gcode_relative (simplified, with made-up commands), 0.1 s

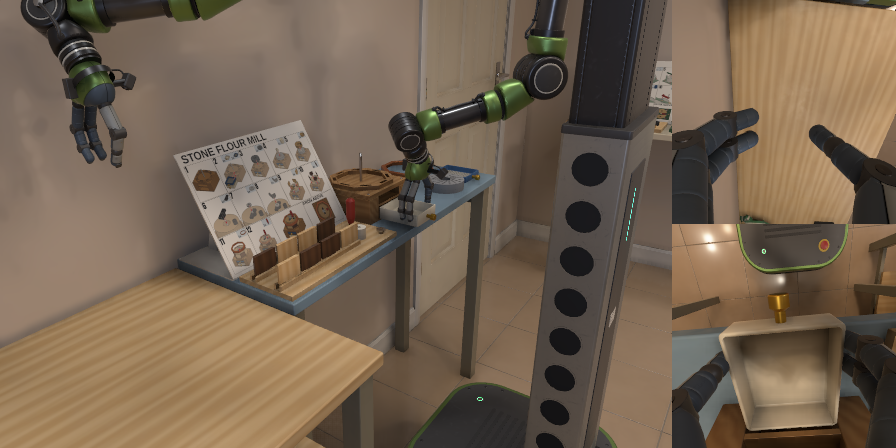R 339 -59 857, 1 0 -100, -1 100 0, 94, tips 0 -56 145, 12 56 146, -12 56 146. L 529 683 1154, 0 0 -100, -100 0 0, 46, tips 0 32 146, 12 -31 146, -12 -31 146. Base. Camera -346 1155 1387, 58 -72 -38, -79 -61 -3

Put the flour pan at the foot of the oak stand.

T1 G91 G1 X10.0 Y0.1 Z0.1 A0.0 B0.0 C0.0 S79.6
T2 G91 G1 X0.0 Y0.0 Z0.0 A0.0 B0.0 C0.0 S46.1
